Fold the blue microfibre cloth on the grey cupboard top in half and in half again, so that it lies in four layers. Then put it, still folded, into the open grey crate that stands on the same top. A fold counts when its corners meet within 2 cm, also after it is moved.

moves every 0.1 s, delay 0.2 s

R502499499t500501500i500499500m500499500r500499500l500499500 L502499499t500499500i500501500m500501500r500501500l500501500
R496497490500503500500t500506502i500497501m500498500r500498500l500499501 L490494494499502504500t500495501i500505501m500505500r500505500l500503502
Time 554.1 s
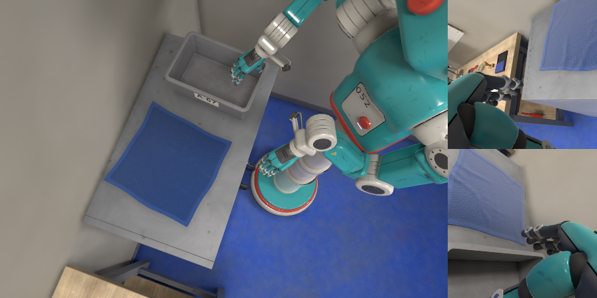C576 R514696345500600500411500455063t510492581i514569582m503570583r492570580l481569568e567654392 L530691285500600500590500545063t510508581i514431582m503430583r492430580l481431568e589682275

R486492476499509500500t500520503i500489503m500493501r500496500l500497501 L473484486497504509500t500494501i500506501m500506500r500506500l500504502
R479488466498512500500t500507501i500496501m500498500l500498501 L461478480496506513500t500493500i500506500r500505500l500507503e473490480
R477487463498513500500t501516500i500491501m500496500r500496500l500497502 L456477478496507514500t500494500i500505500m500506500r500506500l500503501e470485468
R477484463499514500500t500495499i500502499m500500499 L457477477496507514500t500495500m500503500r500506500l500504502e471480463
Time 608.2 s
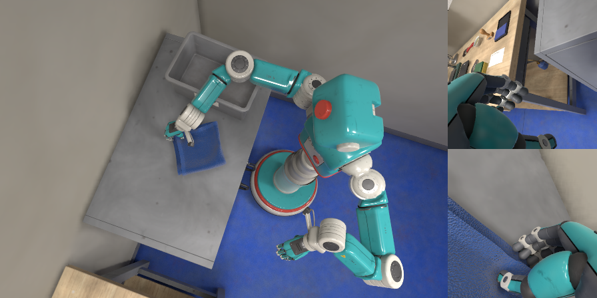C576 R457756318509599493401508494021t510516582i513548583m502547583r492548580l482550572e510707359 L542723234500600500590499544043t510496582i514442583m502443583r492442580l482441572e600713219

Rt499503500i500494500m500495500r500495500l500495500
hold
Rt500504500i500493500m500495500r500495500l500495500
Rt500504500i500493500m500495500r500495500l500495500
Rt500504500i500493500m500495500r500495500l500495500
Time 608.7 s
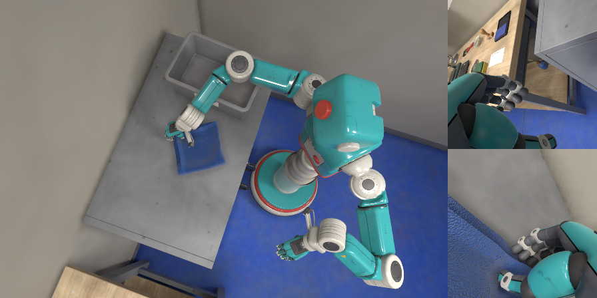C576 R457756318509599493401509494017t510517582i513544583m502544583r492545580l482546572e510707359 L542723234500600500590499544043t510496582i514442583m502443583r492442580l482441572e600713219

Rt500505500i500493499m500495500r500495500l500495500
Rt500506500i500492499m500494500r500495500l500495500
Rt500507499i500492498m500494499r500495500l500496500
Rt500509499m500493499r500494500l500495500
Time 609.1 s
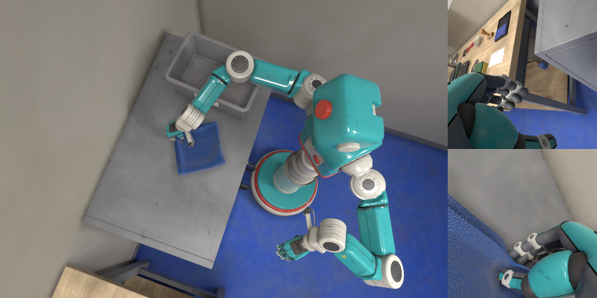C576 R457756318509599493401509494010t510518583i514537584m502539583r492539580l482541572e510707359 L542723234500600500590499544043t510496582i514442583m502442583r492442581l482441572e600713219

Rt500505499i500494498m501493499r500494500l500495500
Rm501493499r500494500l500495500
Rt500508498i500498499m501497498r500495499l501495500
Rt503528488i498489494m501493495
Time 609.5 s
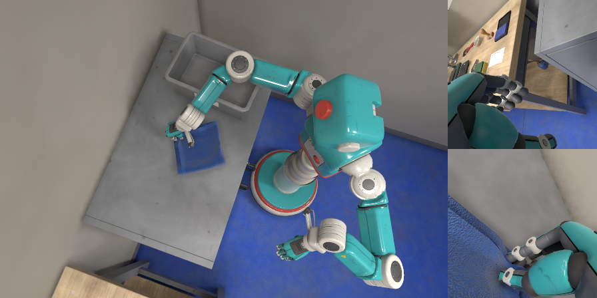C576 R457756318509599493401509494005t510518583i514533583m502535584r491533581l482535572e510707359 L542723234500600500590499544043t510496582i514442583m502443583r492442580l482441572e600713219

Rt506542472i497479487m501488492
R501500501t510546457i496474480m501485489l500499500
R500497501t509543458m500486490
R500494501i496473480m501486491
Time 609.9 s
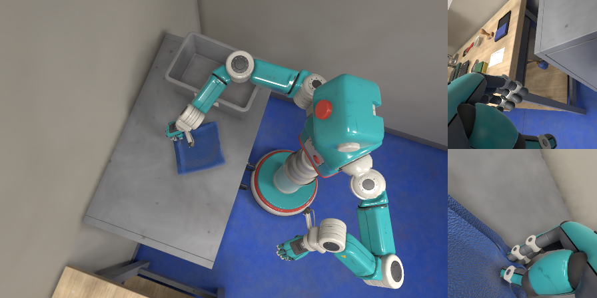C576 R458756318509599493401509494001t510522583i515532583m504532582r491529580l483530572e510707359 L542723234500600500590499544043t510496582i514442583m502443583r492442580l482441572e600713219

R499493502
R498493503
hold
hold
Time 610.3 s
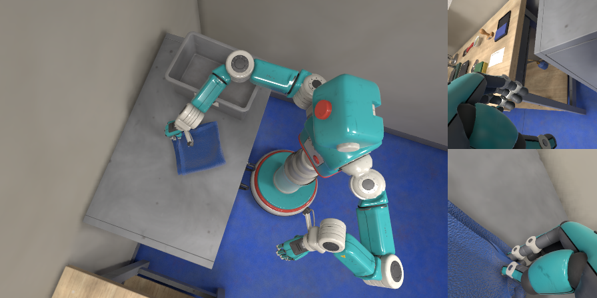C576 R457754318509599493401509494000t511523582i514533583m503531582r491528580l482530572e510706359 L542723234501600500590499544043t510496582i514442583m502442583r492442580l482441572e600713219

hold
R499499500
R496499500
R495499500
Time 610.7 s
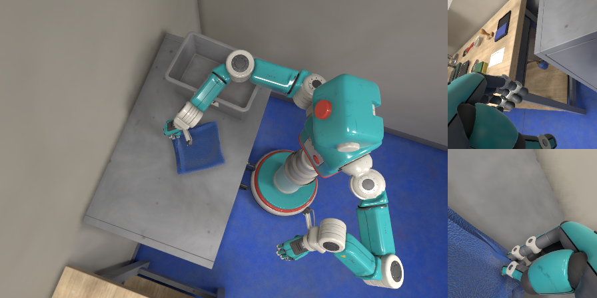C576 R456753319509599493401508494000t511523582i514533583m503531582r491528580l482530572e510706359 L542723234500600500590499544043t510496582i514442583m502443583r492442580l482441572e600713219

R496500500
hold
hold
hold
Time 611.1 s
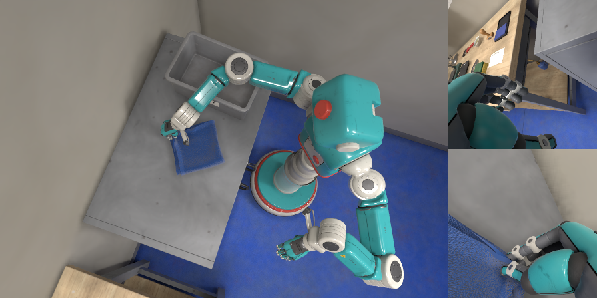C576 R454753318509599493401508494000t511523582i514533583m503531582r491528580l482530572e509706357 L542723234500600500590499544043t510496582i514442583m502443583r492442580l482441572e600713219

R499497500
R497495499
R496494499
R497494499t509542460m501487491
R499496500t506537472i498482488m501494495r500505501l498505501
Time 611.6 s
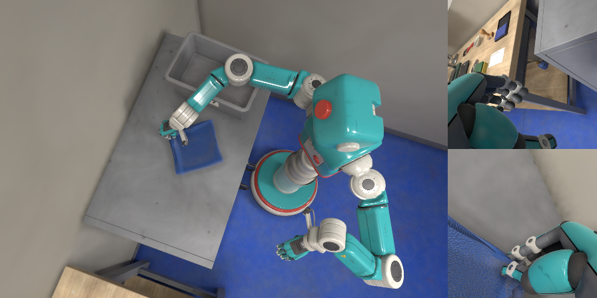C576 R453752318509599493401508494000t511523582i514533583m503531582r491528580l482530572e509706356 L542723234500600500590499544043t510496582i514442583m502442583r492442580l482441572e600713219

Rt501516493i499500498m500508500r499514502l497513501
Rt500492500i500517501m500517501r500519501l499519500
Rt500487500i500517500m501516501r500516500
Rt500483500i500515499m502515500r501507499
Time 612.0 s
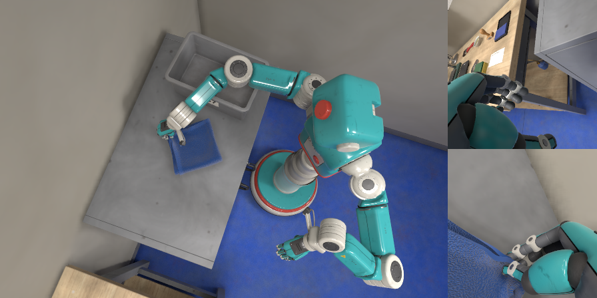C576 R451751318509599493401508494000t510524582i514535583m501534582r491533581l481534573e509706355 L542723234500600500590499544043t510496582i514442583m502443583r492442580l482441572e600713219

Rt500490500i500506499m501506500r501505499l501505499
Rt500497500i500501500m500501500
R502497501500501500500t500498500i500501500m500501500r500505500l501505500
R502488501501507500500r500504500
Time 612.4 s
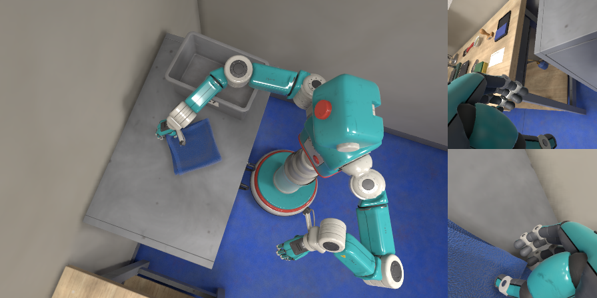C576 R451751318509599493401508494031t510511582i514552582m503552583r491548581l481550572e509706355 L542723234500600500590499544043t510496582i514442583m502443583r492442580l482441572e600713219

R502480501502514501500t500497500i500503500m500504500r500504500l500504500
R505482502502518501500
R508489503501518501500t500497500i500503500m500503500r500503500l500503500
R510494503501518500500
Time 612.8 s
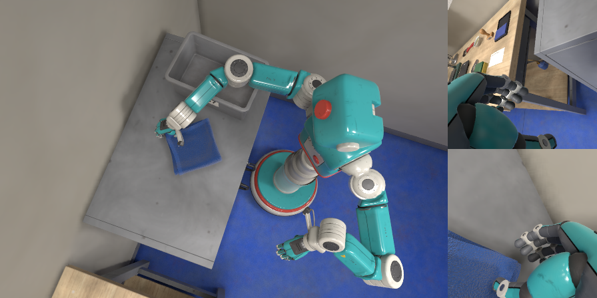C576 R451747318508599494400508504034t510509582i514553583m503553583r492553580l482555572e509704354 L542723234500600500590499544043t510496582i514442583m502442583r492442581l482441572e600713219

R510495503501518500500t500497500i500503500m500503500r500503500l500503500e500493494
R510496503502518500500
R511496503502518501500t500497500i500503500m500503500r500503500l500502499
R511496504502519501500
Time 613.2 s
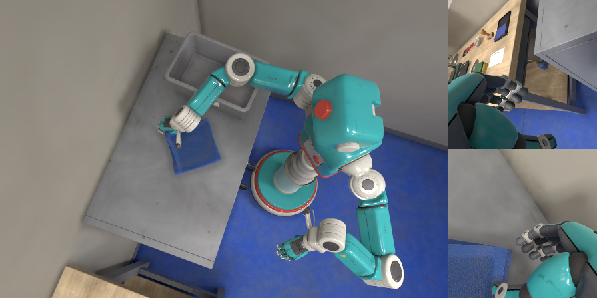C576 R455743319506600494405507531040t510506582i514556583m503556583r492556580l482558572e509701353 L542723234500600500590499544043t510496582i514442583m502442583r492442581l482441572e600713219

R511496504501519500500t500497500i500503500m500503500r500503500l500503499
R511497503501518500500
R511497503502518500500t500496500i500503500m500503500r500503500l499504498
R510496504502518501500
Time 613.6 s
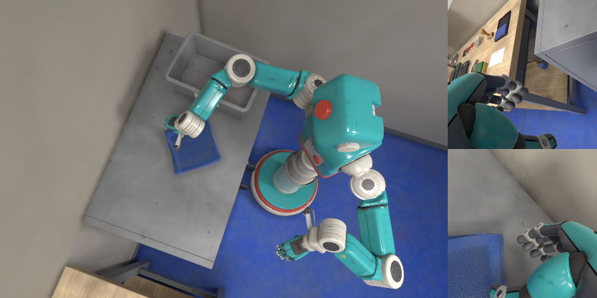C576 R458742320503600495417506555046t510503582i514559583m503559583r492559580l482559572e509699352 L542723234500600500590499544043t510496582i514442583m502443583r492442580l482441572e600713219

R510496504501518501500t500497500i500503500m500503500r500503500l500503499
R511496504501518500500
R511497503502518500500t500497500i500503500m500503500r500503500l500504498e499497488
R510497503502518500500
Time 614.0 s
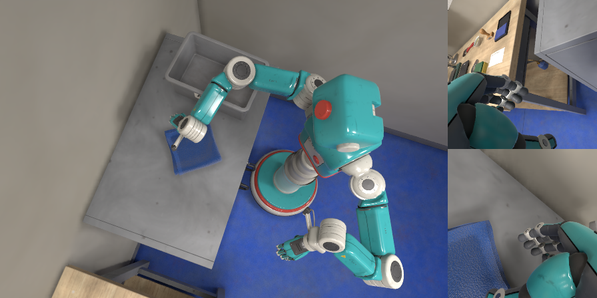C576 R462741321501600496434503575052t510500582i514562583m503562583r492562581l482561571e509698350 L542723234500600500590499544043t510496582i514442583m502442583r492442580l482441572e600713219

R510496503501518501500t500497500i500503500m500503500r500503500l500502499
R511496504501518501500l499503499
R510497504501517500500i500501500
R507498503501511500500
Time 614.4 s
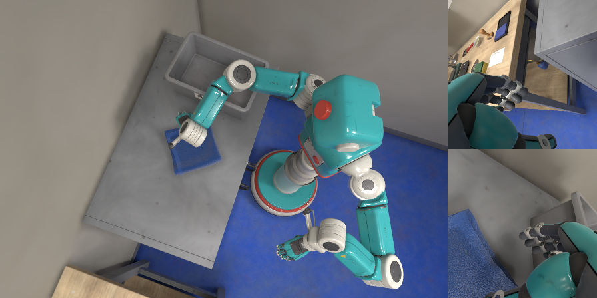C576 R466739322500600498457501590059t510497582i514566583m503565583r491565581l482564570e509697346 L542723234500600500590499544043t510496582i514442583m502442583r492442580l482441572e600713219

hold
hold
hold
R500509502494500502500
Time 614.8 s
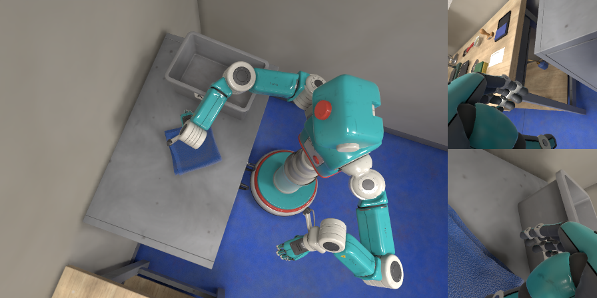C576 R469738323500600500472500596061t510496582i514567583m503567583r491567581l481566569e509697345 L542723234500600500590499544043t510496582i514442583m502443583r492442580l482441572e600713219

R499519504489501505500
R498525505487501506500
R499526505487501505500
R500525503491501503500
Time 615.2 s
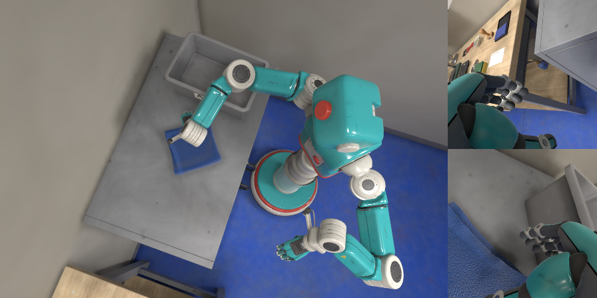C576 R468742323496600492472506596061t510496582i514567583m503567583r491567581l481566569e509699349 L542723234500600500590499544043t510496582i514442583m502443583r492442581l482441572e600713219

R501523502
R501519501499500501500
R501515500e499504495
R501508501
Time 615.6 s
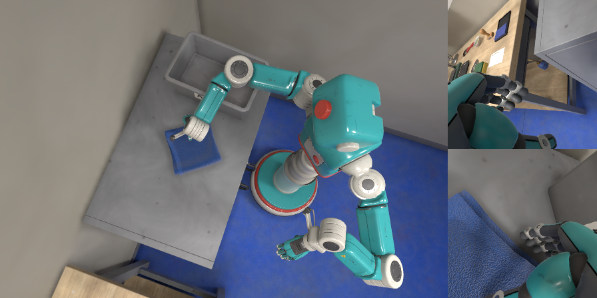C576 R467753324492598480473517595061t510496582i514567583m503567583r491567581l481567569e509704353 L542723234500600500590499544043t510496582i514442583m502443583r492442580l482441572e600713219

hold
Rt500507501i500495500m500494501r500496500l500496502
hold
Ri500495500r500496500l500496502
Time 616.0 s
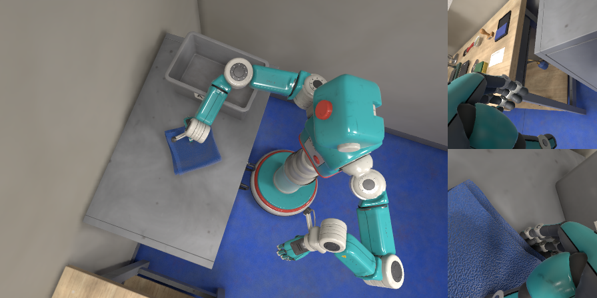C576 R467757324491597480473517595061t510495582i514567583m503566582r492567581l481567569e508705353 L543723234500600500590500544043t510496582i514442583m502443583r492442580l482441572e600713219

R501502500t500505500i500496500m500493501r500496500l500496502
Ri500495500r500496500l500495501
Rt500504500i500495500m500499501r500496500
Rt500505500i500495500r500496500l500494500
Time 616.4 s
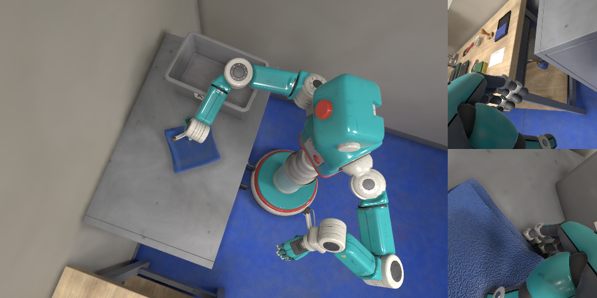C576 R467757324491598480473517595053t510500582i514561583m503565582r492562581l481562571e508705353 L542723234500600500590499544043t510496582i514442583m502443583r492442580l482441572e600713219

Rt500506500i500495500r500495500l500494500
Ri500495500l500494500
Rt500506500i500495500r500495500l500494500
Rt500506500i500495500r500495500l500494500
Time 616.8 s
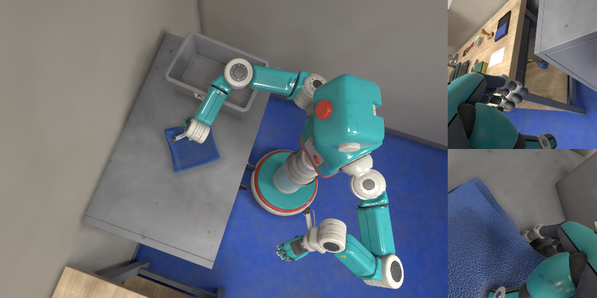C576 R467757324491598480473517595047t510502582i514554583m503564582r492557581l482554572e508705352 L543723234500600500590499544043t510496582i514442583m502442583r492442580l482441572e600713219

Ri500495500r500495500l500494500
Rt500506500i500495500r500495500l500494500
Rt500506500i500494500r500495500l500495500
Ri500494500r500494500l500495500
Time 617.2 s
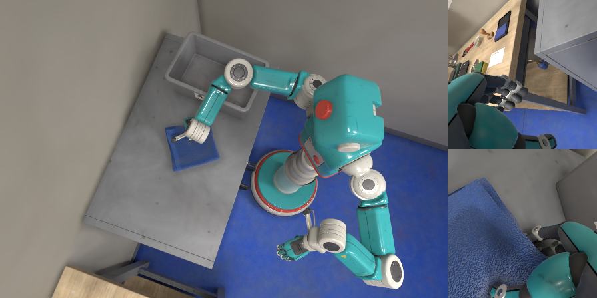C576 R467757324491598480473517595042t510505582i514549583m503564582r492551581l482547572e508705352 L543723234500600500590499544043t510496582i514442583m502443583r492442580l482441572e600713219

Rt500501500i500494500r500494500l500495500
Ri500494500r500494500l500495500
Ri500494500r500494500l500495500
Ri500493499r500494500l500495500
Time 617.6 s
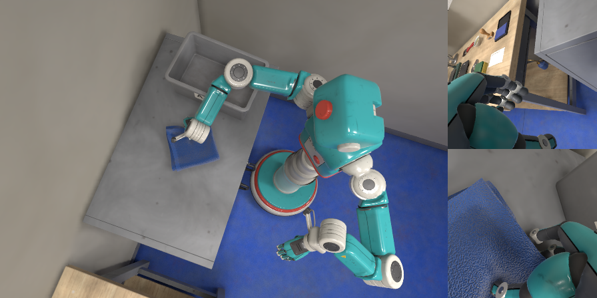C576 R467757324491598480473517595037t510507582i514543583m503565582r492545581l482541572e508705352 L543723234500600500590499544043t510496582i514442583m502443583r492442580l482441572e600713219

Ri500493499r500494500l500495500
Ri500494499r500494500l500495500
Ri500495499r500494499l501495500
Ri500495498r500493499
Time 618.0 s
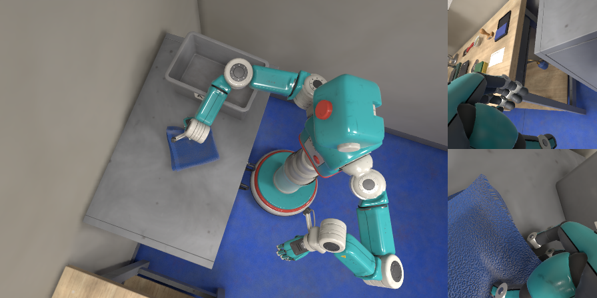C576 R467757324491598480473517595034t510506582i514536583m503564582r492537581l481535572e508705352 L543723234500600500590499544043t510496582i514442583m502443583r492442580l482441572e600713219

Rr500494499
Ri500496499
hold
hold
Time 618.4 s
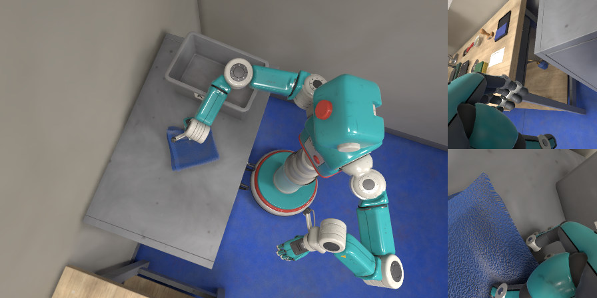C576 R467757324491598480473517595033t510505582i514531582m503564582r491531581l482531572e508705352 L542723234500600500590499544043t510496582i514442583m502442583r492442580l482441572e600713219

Rt501515499i498496499m499495501r500507500l499505501
Rt503535490i497487493m500489500r501511500l500512500
Rt506548474i496478484m500482498l500511500
Rt508546467i496475479m500481497r501504500l500506499
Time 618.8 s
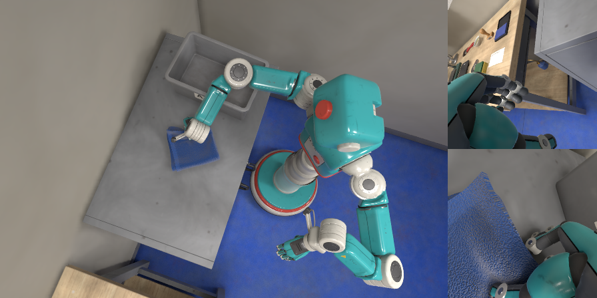C576 R467757324491598480473517595031t510505582i515530582m503564582r491531580l482531572e508705352 L542723234500600500590499544043t510496582i514442583m502443583r492442580l482441572e600713219

Rt508544466i494473478m500487497r500497500l500498500
Rm500492498r500494500l500494500
Rt508542465
Rt508543466m500497500r500494499l500496500
